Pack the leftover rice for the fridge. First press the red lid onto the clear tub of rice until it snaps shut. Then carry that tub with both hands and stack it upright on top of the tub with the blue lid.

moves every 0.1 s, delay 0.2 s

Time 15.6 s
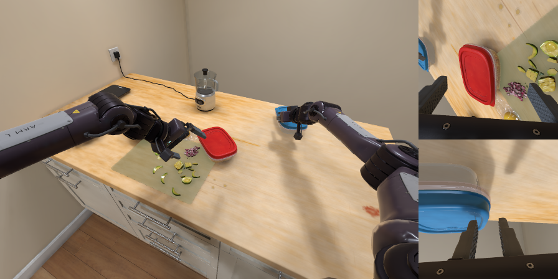C542 R596633439491562578401500489028e603576309 L492611364553575540425563482110e410550275

R499501498
R499504498501500500494
R499503498
hold
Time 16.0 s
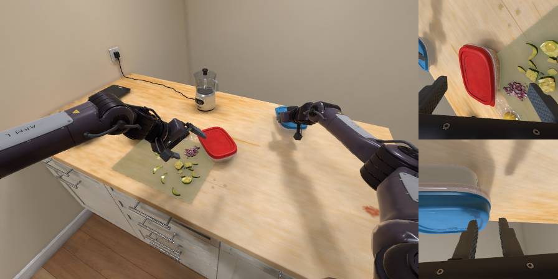C542 R596634439491561578401500489028e603577309 L492611364553575540425563482110e410550275

hold
R500498498500501500494
hold
R499498498500500500494
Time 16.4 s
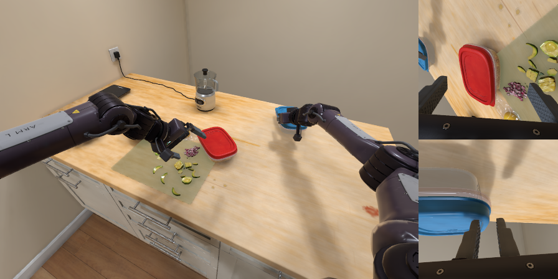C542 R596634439492561579401500490018e603577309 L492611364553575540425563482110e410550275

hold
R499498497500500500496
hold
R499498495500500500496e498498504
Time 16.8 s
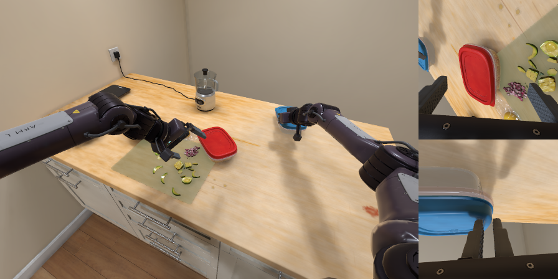C542 R596634439492561579401500490012e603577309 L492611364553575540425563482110e410550274

R493499484500499500500e511497492
R487498471500498500500
R483498461500497500500
R481498458500497500500
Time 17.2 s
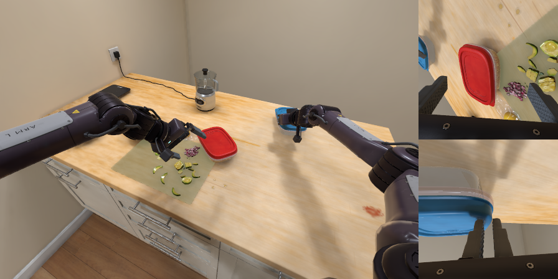C542 R593634433491561578401500488011e610575304 L492611364553575540425563482110e410550274

R480499459500496500500
R480499460501496500500
R480499460501497500500
R480499459500497500500
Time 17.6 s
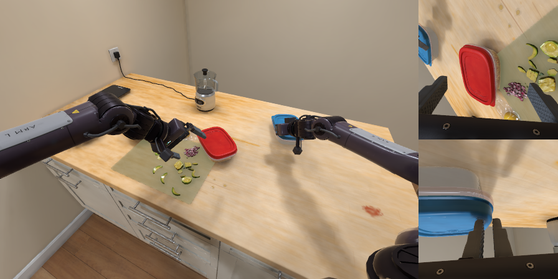C542 R585634415487561578401500483011e621569293 L491611364553575540425563482110e410550275

R481499459500497500500
R482499459500497500500
R481499459500496500500
R481499460500496500500
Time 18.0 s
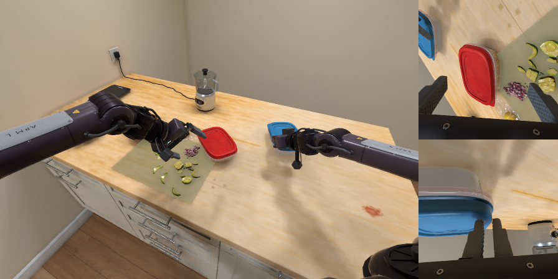C542 R576634397484561577402500479011e626561284 L492611364553575540425563482110e410550275

R481499460500497500500
R481499460500497500500
R481499459500497500500
R481499459500497500500
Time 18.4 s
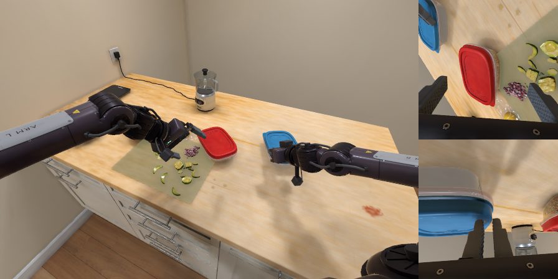C542 R568634380480561576403500474011e629553278 L492611364553575540425563482110e411550275

R481500460500497500500
R481500460500497499500
R482499460500497499500e501493494
R482499461500497500500e501497494
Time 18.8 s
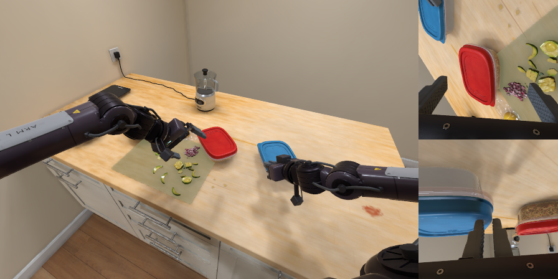C542 R560634362476561575405500470011e630546275 L492611364553575540425563482110e411550275

R484499466500497500500
R488499473500498500517
R493499485
R497499495501499500500
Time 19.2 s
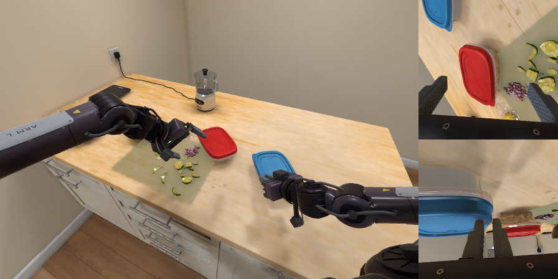C542 R553634347474562574406500467011e630544273 L492611365553575540425563482110e411550275

R499498498
hold
hold
hold
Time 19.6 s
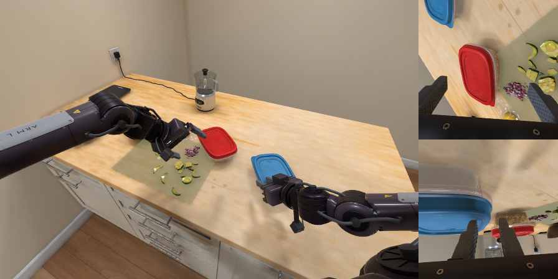C542 R553634346473561574406500466028e630544272 L492611365553575540425563482110e411550275

hold
hold
hold
hold
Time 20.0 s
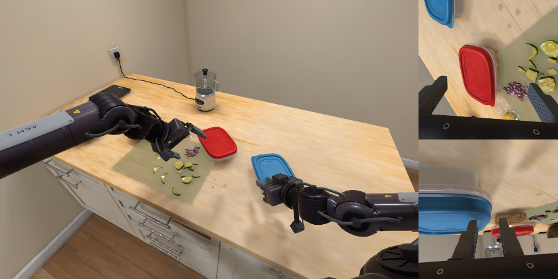C542 R553634346473561574406500466028e630544272 L492611365553575540425563482110e411550275

R500500500
hold
hold
hold
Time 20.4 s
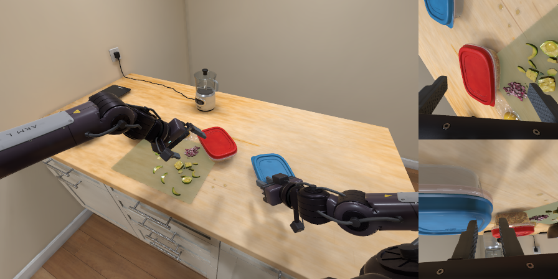C542 R553634347473561574406500466028e630544273 L492611365553575540425563482110e411550275

R499485500502493495514 L499501502501499499460
R498473503504485490500 L499504507501498498460
R496479513507480487500 L499506510502497498460
R494491524509476486500 L499506511502497497460
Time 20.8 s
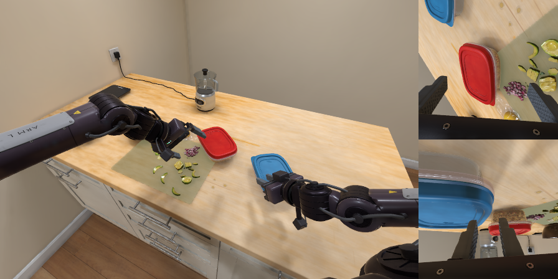C542 R553628348469561573411508456028e630539269 L492612366554574541426565481106e411551276

R493498531510474485500 L499508514502496497460
R493499531510474485500 L499509515502496497465
R493499530511475485500 L500509515502496496500
R493498529512475485500 L499508515503496496500
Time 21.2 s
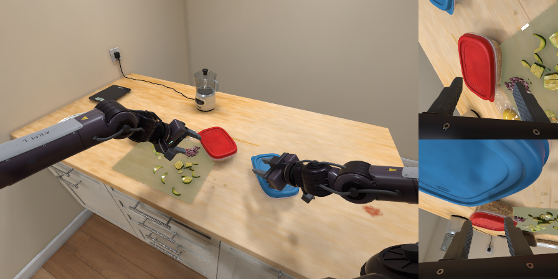C542 R550626360455559567439534429042e630543272 L491616373554570546430568479054e413556277

R492498529513475486500 L498508515503495496500
R492498529514475487500 L499508516503495495500
R493498530515475487500 L499509516503496496500
R493498530515475488500 L499509516503496496500
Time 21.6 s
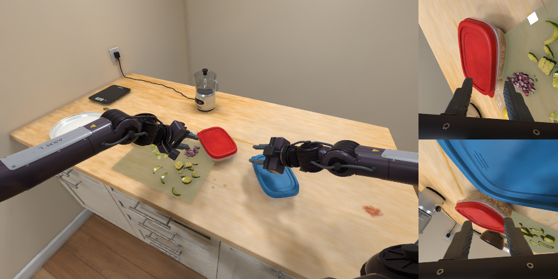C542 R547626374443557559479559422042e629553279 L491620381555564553436574477042e416562278

R493498529516476489500 L499507514502496496500
R493498529518476490500 L499508512502496496500
R493498529519476490500 L500508510502497497500
R493498529519476491500 L501508507502498498500
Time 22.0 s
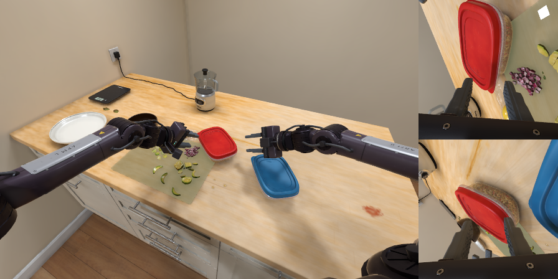C542 R544626388432554549518577439042e624566288 L491624388556559558442578476042e419567279

R493498530520476491500 L502508505502498498500
R493498529521477492500 L504509504501498498500
R493498528520477493500 L504508502
R493500527520478494500 L504508501501499499500
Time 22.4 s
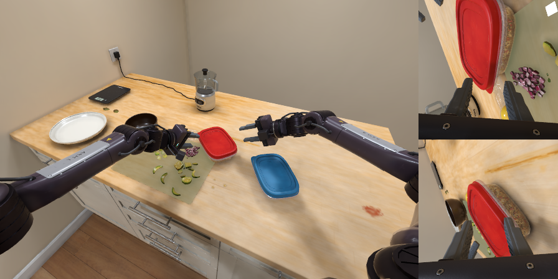C542 R540625402422550538544586476042e613574301 L492628391556556561445580476042e423571280

R491504519518482495500 L504508501501499499500
R490512509515486496500 L504508500501499499500
R490518500512489497500 L504506499
R490518494509492498500 L503505499500499499500
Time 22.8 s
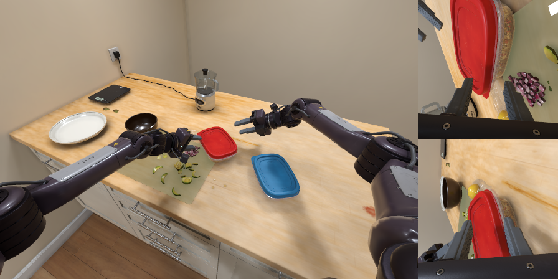C542 R536628411416547527552584513042e597573314 L495633392556555562447581476042e426574280

R493512494 L502502499
hold
L499499498
hold
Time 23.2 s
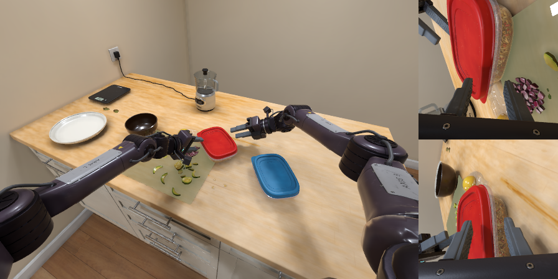C542 R534634410415547524552582524042e593575316 L496634393556554563448582476042e427576281

hold
hold
L499498498
R499498496501500500500
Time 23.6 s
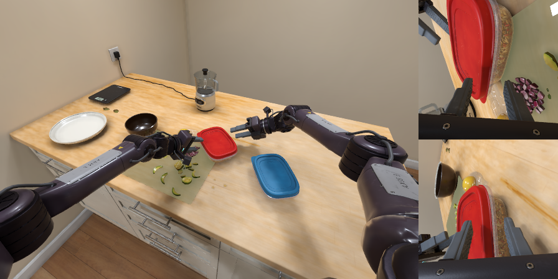C542 R534634410415547524552582524042e593575316 L495634393556554563448582476042e427576281

L499498498
hold
hold
hold
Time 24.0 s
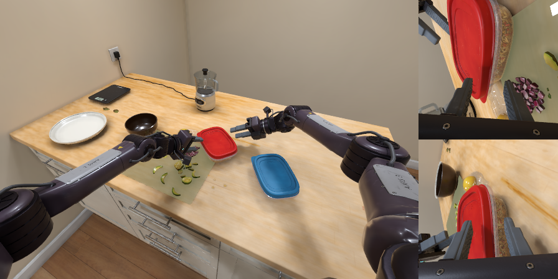C542 R533634410415547525552582524042e594575315 L495634393556554563448582476042e427576281

R494504496 L504503501
R489508494 L510507504501501500500
R488508493 L513509504
R489506493 L511507503500500500500
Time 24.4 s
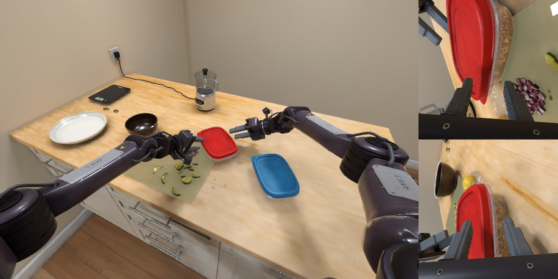C542 R531636409415547525552582524042e594577315 L498636394556554563447582477042e431577282

R493503494 L506504500
hold
hold
R499499497500500500480 L498498498500500500480
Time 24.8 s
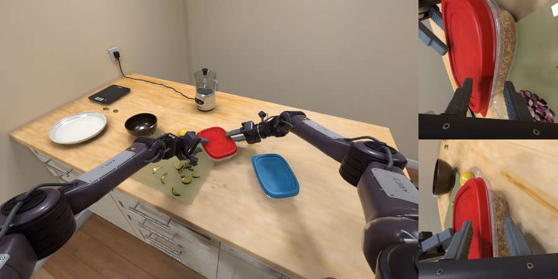C542 R528638408415547525552582524042e594578314 L501638395556554562447582477042e435578283

R499499498
hold
hold
hold
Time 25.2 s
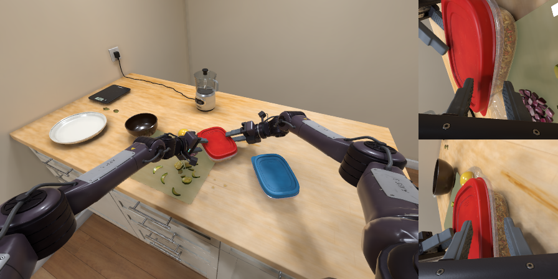C542 R528638408415547525552582524042e594578315 L501638396556554562447582477026e436578283

hold
hold
L498501498500500500507
hold
